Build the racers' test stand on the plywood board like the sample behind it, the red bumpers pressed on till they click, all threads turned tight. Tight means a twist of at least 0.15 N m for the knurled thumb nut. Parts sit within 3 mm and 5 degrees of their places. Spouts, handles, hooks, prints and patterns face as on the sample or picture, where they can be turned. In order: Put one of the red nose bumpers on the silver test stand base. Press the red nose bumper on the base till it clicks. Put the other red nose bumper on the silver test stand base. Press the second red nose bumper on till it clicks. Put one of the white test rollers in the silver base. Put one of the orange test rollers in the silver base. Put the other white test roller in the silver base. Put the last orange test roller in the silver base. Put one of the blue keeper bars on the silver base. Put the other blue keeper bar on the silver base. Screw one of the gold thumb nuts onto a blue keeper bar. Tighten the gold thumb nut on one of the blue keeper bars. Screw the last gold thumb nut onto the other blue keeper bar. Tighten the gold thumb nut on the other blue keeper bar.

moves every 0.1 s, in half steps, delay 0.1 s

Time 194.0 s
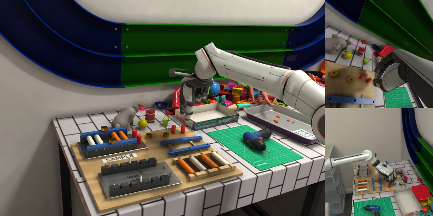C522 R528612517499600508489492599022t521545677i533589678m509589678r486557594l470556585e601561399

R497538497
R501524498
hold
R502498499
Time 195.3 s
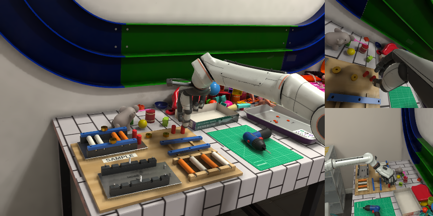C522 R527617517500600508488492599022t521545677i533589678m509589678r486557594l470556585e601560398

R499530498498502499500
R501534498
R501524498500500500500t500503500i500498500m500498500
R501512498t500505500i500496500m500495500
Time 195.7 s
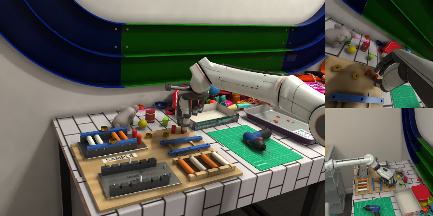C522 R527623517501600507489493599022t521545677i533589678m509589678r486557594l470556585e600561399

Rt500505500i500496500
Rt500505500i500496500m500495500
Rt500504500i500496500m500495500
Rt500504500i500495500m500495500
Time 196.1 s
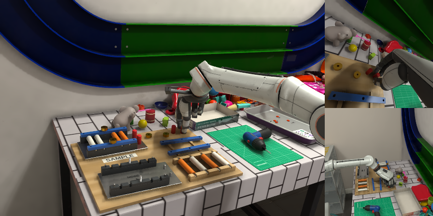C522 R527624517500600508489493599012t522550677i533584678m509583678r486557594l470556585e600561399

R502500499t500499500i500501500m500495500
Ri500501500m500495500
Rt500505498i500497499m500499499r500500499l500500499
R501496498t501510498i499495499m500499499r500500496l501501497
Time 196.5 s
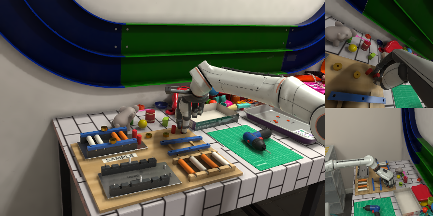C522 R527624517500600508489492599010t521550677i534584678m509578679r486557594l470556585e600561399

R501472496t501510498i499495499l501501496
R500444492500498500500t500507498r500500496l501501496
R498438478500486500500m500497498r500500496l501501496
R495454464500472500500r500500496
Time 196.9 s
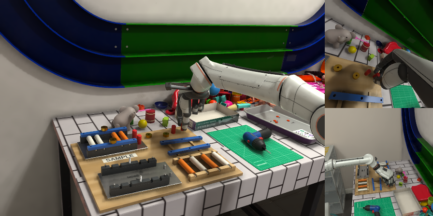C522 R527617516500600508487493599007t521552677i534583678m509580678r486557589l470557581e601560397

R495472456501466502500r500501496l500501497
R493486450499462502500t501507498r500501496l500500497
R493494448498462501500t501508498r500501496l500501497
R493498448498462501500l500501497
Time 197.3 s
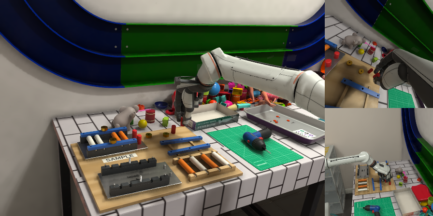C522 R525612506498600507462493592007t521552676i534582678m509579678r486558584l470558576e607556390

R492498446499462502500r499501497l500501497
R495498447499462502500
R495498447499462502500t501507498r499502498
R493500448498462501500
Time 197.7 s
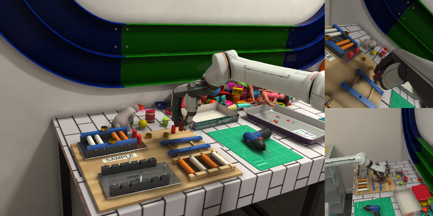C522 R523612494496600507437493578007t521552677i534582678m509579678r486558581l469559573e612554384

R493500448498460501500
R493500448496460501500
R493500448496462501500
R492498446496462501500
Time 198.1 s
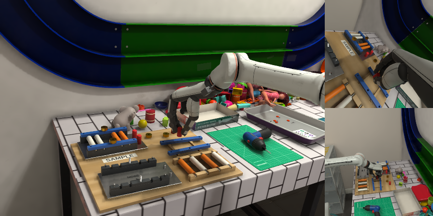C522 R521612483495600505418493556007t521552677i534582678m509579678r485560580l469559573e615554381

R493498448496462501500
R493500448496462501500
R493502448496462501500
R493500448498462501500
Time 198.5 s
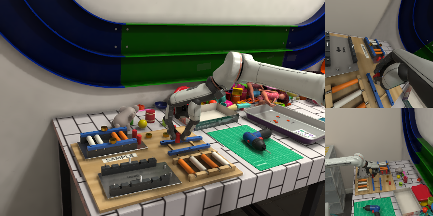C522 R519612472494600503405493531007t521552677i534582678m509579678r485560580l469559573e616553380

R491500448498462501500
R491500448496460501500
R491500448496460501500
R491500448496462501500
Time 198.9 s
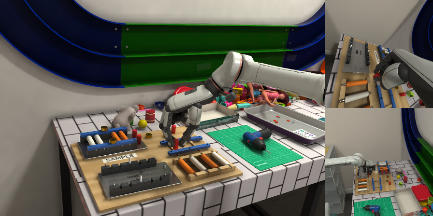C522 R517612461493600500400493502007t521552677i534582678m509579678r485560580l469559573e615554381

R492500446496462499500
R493500448498462499500
R491502448498462499500
R491504450496464499500
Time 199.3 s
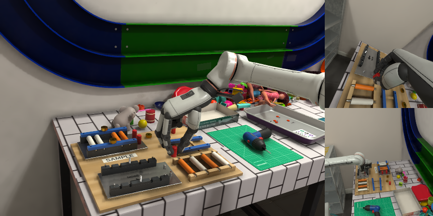C522 R515611449493600498404493474007t521552677i534582678m509579678r485560580l469559573e613554383

R493518454496476499500
R494526460498488501500
R498520473
hold
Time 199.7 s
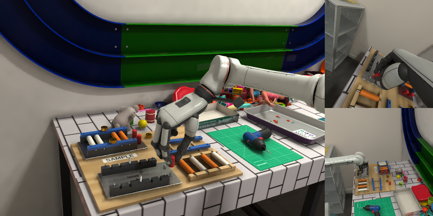C522 R513615440493600496409492460007t521552677i534582678m509579678r485560580l469559573e613554382

R502500499
hold
hold
R502504499498500499500
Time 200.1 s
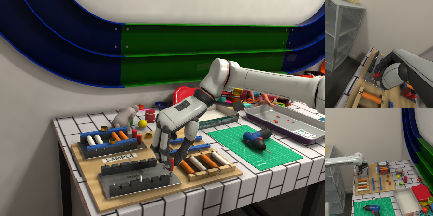C522 R513616440493600496409492460007t521552677i534582678m509579678r485560580l469559573e613554382

R502508499
R501510502
R502510501498500501500
R502510499
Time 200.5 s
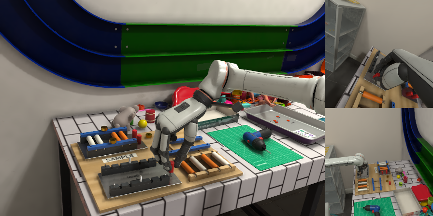C522 R513618440494600494409492460007t521552677i534582678m509579678r485560580l469559573e612554383

R502510499
R502510499
R502510499
R502508499
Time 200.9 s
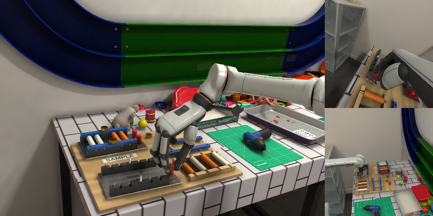C522 R513621440494600494409492460007t521552677i534582678m509579678r485560580l469559573e612554383

R502504499t502507498i499495498m500498499r500501500
hold
hold
R501500498t501504499i500497499m500499499
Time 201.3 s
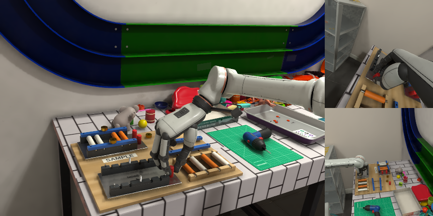C522 R513622440494600494409492460007t522552677i534582678m509579678r486560580l469559573e612554383

R501502498t500501500i500499500m500499500r500499500
R500500500t500499500i500501500m500501500
Rt500498500i500502500m500502500
R500500500t500498500i500503500m500503500
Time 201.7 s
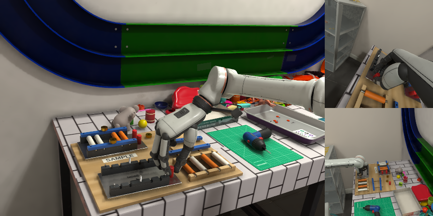C522 R513622440494600494409492460009t521551677i534583678m509580678r486559581l469559573e612554383

R499498498t500497500i500503500m500503500
R499498496t500494500i500505500m500507500r500499503l501498503
R499494498t500495500i500503500r500499506l500499505
R500480500501500502500t500497500r500499505l500499504
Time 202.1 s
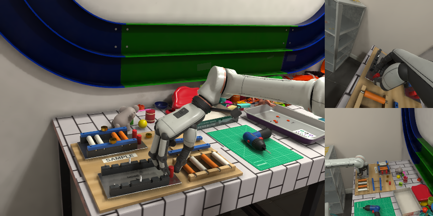C522 R513622439494600494409492460019t521546677i534587678m509586677r486559582l469558575e612554383

R499464498501500504500r500499508l501498507
R494456495500500506500r500499507l501498506
R487460491500500508500r500499506l501499505
R480482487500500506500r500500503l501500503
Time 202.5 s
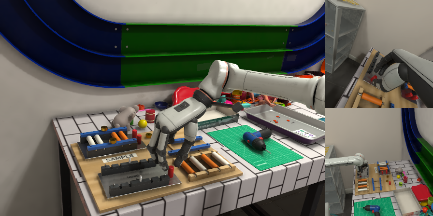C522 R512614439491599494409489460022t521544677i534588678m509588677r486557592l470555583e613554382

R477506486499500504500
R485520492l500500501
R495518497501500502500
R502522499
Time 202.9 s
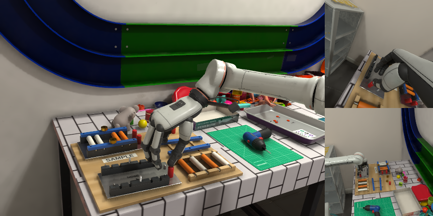C522 R507615437488599494409487460022t522545676i534588678m509588677r486557594l470555584e612554382

R502530499
R500538500t499497501
R500544500
hold
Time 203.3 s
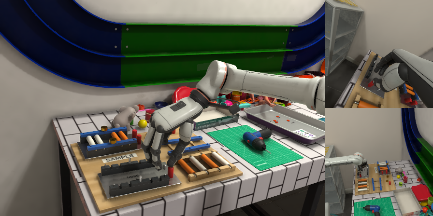C522 R508615437488599495409487460019t521548675i534588678m509588677r486557594l469555585e612554381

R498540499t500494502
R496526499
R496508499t500492503
R498492499t500492503
